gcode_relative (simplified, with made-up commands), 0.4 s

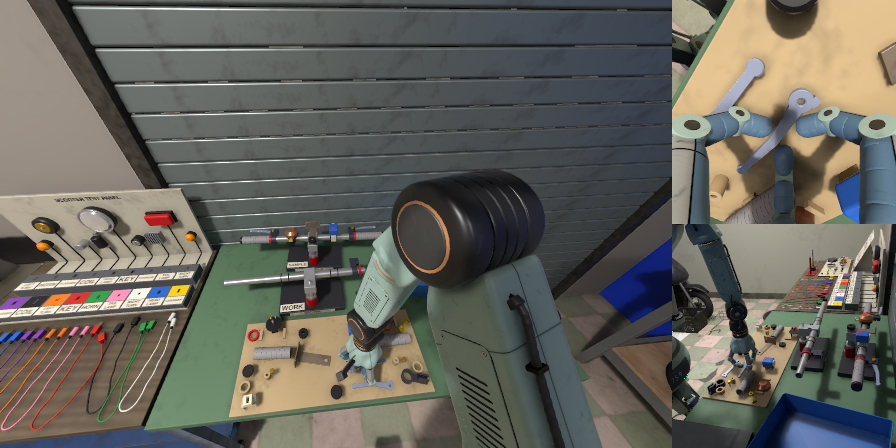R 297 126 9, -2 -1 -100, 96 28 -2, 25, tips 0 -20 133, 18 10 132, -18 10 132. Base. Camera 57 207 740, 77 -2 -64, -3 -100 0

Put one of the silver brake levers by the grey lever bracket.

G91 G1 X0.0 Y0.0 Z0.0 A0.0 B0.0 C0.0 S15.2
M100 (thumb) 0.0 6.5 -0.3
M100 (index) -4.3 -2.3 0.6
M100 (middle) 4.7 -2.0 0.6
